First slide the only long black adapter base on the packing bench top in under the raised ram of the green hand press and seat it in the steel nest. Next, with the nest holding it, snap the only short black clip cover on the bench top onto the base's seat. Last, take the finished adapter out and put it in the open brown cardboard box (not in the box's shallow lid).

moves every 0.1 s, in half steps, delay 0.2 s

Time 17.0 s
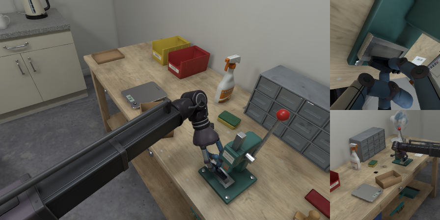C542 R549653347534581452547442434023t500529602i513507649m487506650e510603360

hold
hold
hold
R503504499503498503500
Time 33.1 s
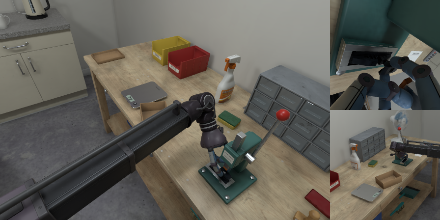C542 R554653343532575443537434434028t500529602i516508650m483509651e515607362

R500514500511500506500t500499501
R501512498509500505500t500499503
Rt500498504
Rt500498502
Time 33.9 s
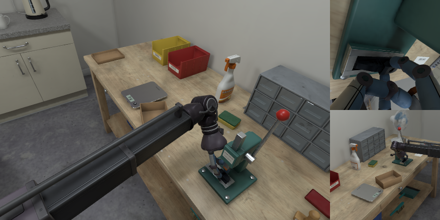C542 R554656343530580448540440430027t500526602i516508650m483509651e517607359

Rt500503500
Rt500504501i503501500m497502500
Rt500504500
Rt500504499i503502500
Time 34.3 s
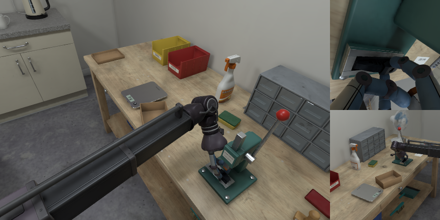C542 R554656343530580448540440430027t500527602i516508650m483509651e517607359

Rt500503498i502502500m497502500
Rt500502499i503502500m497502500
Rt500500501i504502500m498501500
R503502497t500499503
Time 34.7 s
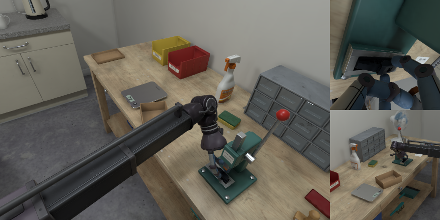C542 R554656344530580448540440431034t500530601i519510650m480511651e516607359

Rt500497502
R503502497
Rt500497502
hold
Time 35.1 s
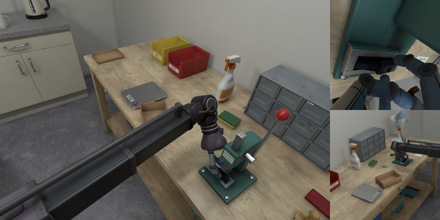C542 R554656344530580448540440431037t500528601i523512650m479512651e517607359

R501502498t500499503
Rt500501504
Rt500503501
Rt500503500
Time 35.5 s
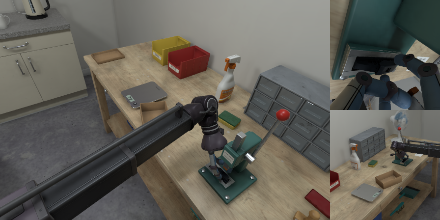C542 R554656343530580448540440430036t500527601i523512650m479512651e517607359

R501496496498500499500t500503497
R499490497493498495500
R496482499487494493500
R492478504486490491500t500500501
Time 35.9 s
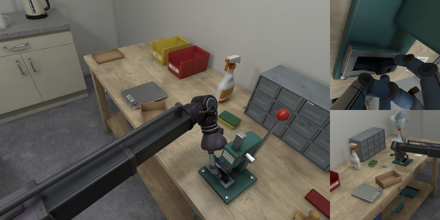C542 R554656344530579447540439431038t500530599i523512650m479512651e516607360

R491476507484486490500t500498504
R488476509486486491500i502502499m498502499
R492480506488488492500t500499501
hold
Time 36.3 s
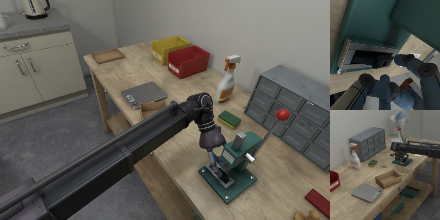C542 R553652344537573443540432439037t500529602i523512650m478512650e512607362

Ri502502499m497501499
Rt500500501i502502499m497501499
hold
Ri500500499m498502499
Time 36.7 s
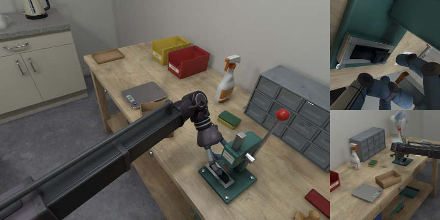C542 R553651344541571442541429442042t500529602i525515648m476514649e509607363

Rm499501499
R500510500t500500499i499499499e498510499
R500526500i499499499m501499499e498526499
R500542500e498542499
R500548500m501499499e498548499
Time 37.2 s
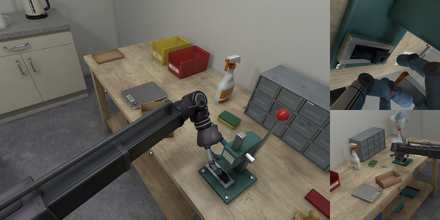C542 R553651344541571442541429442043t500529602i525514647m474515648e509608363

R500538500t500500501e498538499
hold
hold
Rt500500499
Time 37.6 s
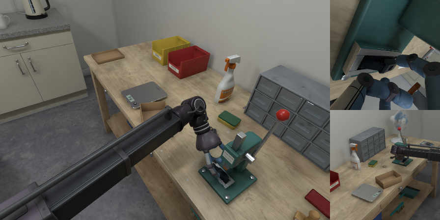C542 R553658344541571442541429442041t500529602i524514647m475514647e509615363

hold
hold
Rt500500501i497499501m503499501
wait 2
Ri498498501m502498501
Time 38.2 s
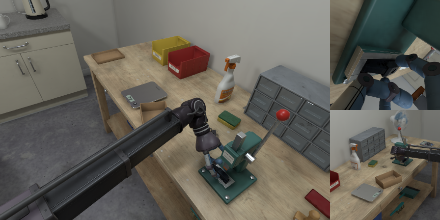C542 R553658344541571442541429442039t500529603i523513647m477513648e509615363

Rt500500499i498498500m502498500
Ri498498501m502498501
Ri497499501m503499501
Ri497499500m503499500
Ri497499500m503499500
Ri497498500m503498500
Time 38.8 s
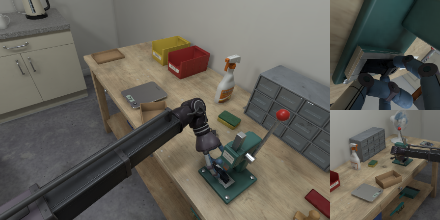C542 R553658344541571442541429442034t500529602i520511649m480511649e509615363

hold
Ri497498500m503498500
hold
Ri497499500m503499500
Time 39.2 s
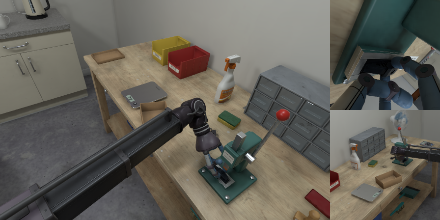C542 R553658344541571442541429442029t500529602i517510649m483510649e509615363

R500496500
R500484500i497499500m503499500e498484499
R500472500i496498500m504498500e498472499
R500466500e498466499
R500474500i496499499m504499499e498474499
hold
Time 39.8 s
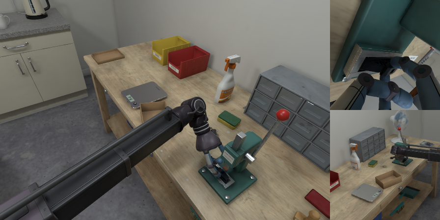C542 R553656344541571442541429442028t500529602i517509650m483509650e509611363

hold
hold
hold
hold
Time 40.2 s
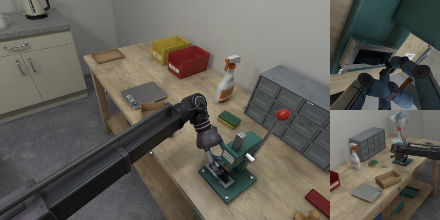C542 R553653344541571442541429442028t500529602i516508650m484509650e509610363

R503502497501502503500
R506506496503504503500
R506510494507504505500
R506512494509504505500
R504514495509502505500
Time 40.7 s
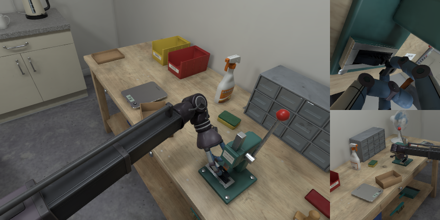C542 R553654344540572443541430441028t500529602i516508650m484509650e511610362

R503514497509502505500
R503512499509500505500
R500510500507500505500
R500506500505500504500
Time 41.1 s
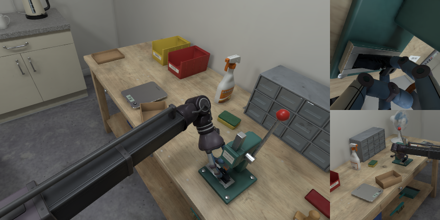C542 R554656343537575445542434437028t500529602i516508650m484509650e512610360

R500504500
hold
hold
hold
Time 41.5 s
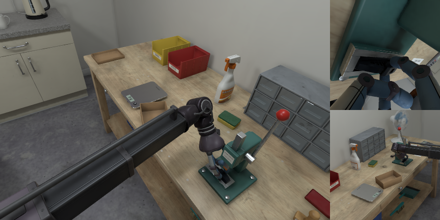C542 R554657343535577447543437436028t500529602i516509650m484509650e513610359

hold
Ri503501500m497501500
hold
Ri503502500m497502500
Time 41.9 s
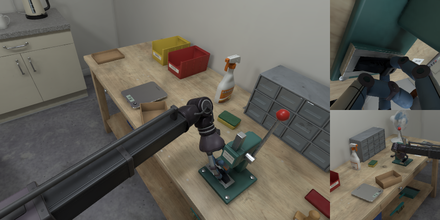C542 R554657343535577447543437436029t500529602i517509650m483509650e513610359

Ri502502500m498502500
Rt500500501i502502500m498502500
Ri502502500m498502500
Ri502502500m498502500
Ri502502500m498502500
Rt500500499i502502499m498502499
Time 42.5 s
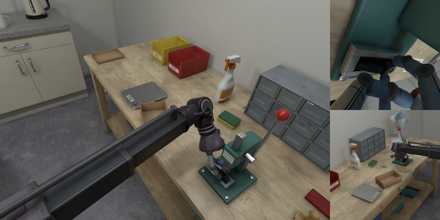C542 R554657343535577447543437436035t500529603i521512650m479512650e513610359

Ri503501500m497501500
Ri503501499m497501499
Ri503501499m497501499
Ri502502499m498502499
Ri502502499m498502499
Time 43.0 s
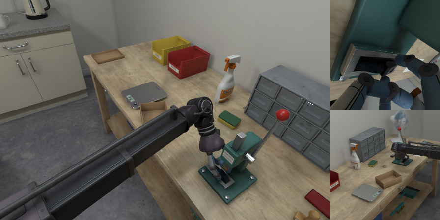C542 R554657343535577447543437436040t500529602i524514650m476514650e513610359

R500492500495500496500t500500501i500500498m501500498
R500478500486500491500m501499498
R500470500481500487500
hold
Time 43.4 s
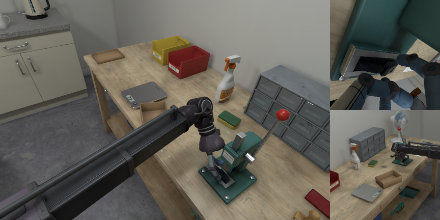C542 R554657343536577447543436436042t500529602i525515648m475515648e513610360

hold
hold
hold
R500500500
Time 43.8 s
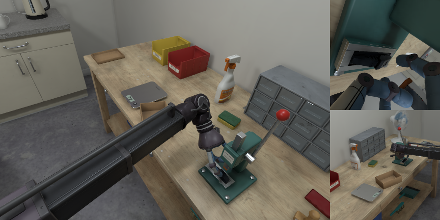C542 R554653343539571441539429441041t500529603i525514647m476514647e511610362

Ri492495500m509495500
Ri489494502m511494502
Ri488493501m512493501
Ri487493499m512493499
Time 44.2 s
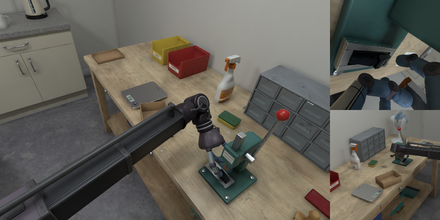C542 R554653343539571441539429441036t500529603i522512647m479512647e511610362

hold
hold
hold
hold
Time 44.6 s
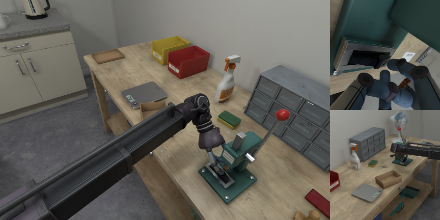C542 R554653343539571441539429441016t500529603i508505647m492505647e511610362

hold
hold
hold
Rt500500499
